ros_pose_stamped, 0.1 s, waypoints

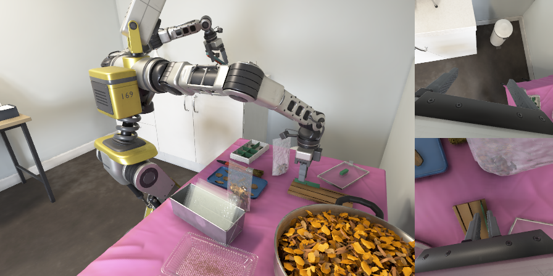R 254 -613 39, 0 0 -100, 98 19 0, 16. L 586 53 348, 40 -8 -91, -21 -98 0, 110. Base. Camera -465 -864 520, 65 64 -42, 69 -72 -4
right_pose: {position: {x: 0.2540, y: -0.6134, z: 0.0394}, orientation: {x: 0.635, y: 0.772, z: 0.001, w: 0.002}}
right_gripper: {position: 0.0155}
left_pose: {position: {x: 0.5865, y: 0.0534, z: 0.3482}, orientation: {x: 0.973, y: -0.101, z: 0.206, w: 0.020}}
left_gripper: {position: 0.1100}
base: {forward: 0.0000, left: 0.0000, turn_left: 0.000}

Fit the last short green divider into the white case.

right_pose: {position: {x: 0.2541, y: -0.6135, z: 0.0313}, orientation: {x: 0.637, y: 0.771, z: 0.001, w: 0.000}}
left_pose: {position: {x: 0.5867, y: 0.0528, z: 0.3482}, orientation: {x: 0.973, y: -0.100, z: 0.205, w: 0.024}}
base: {forward: -0.0002, left: 0.0000, turn_left: 0.000}
